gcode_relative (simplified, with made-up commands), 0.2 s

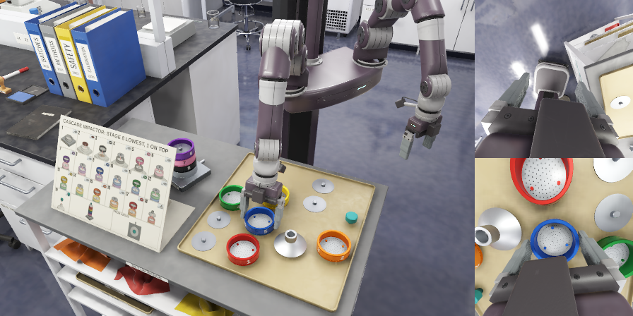R 386 -507 32, 13 -19 -97, -82 -58 0, 94. L 450 35 107, 0 0 -100, 0 -100 0, 94. Base. Camera 1050 -918 877, -70 36 -62, 49 87 -4

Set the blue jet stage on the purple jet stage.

T1 G91 G1 X0.1 Y0.1 Z-0.8
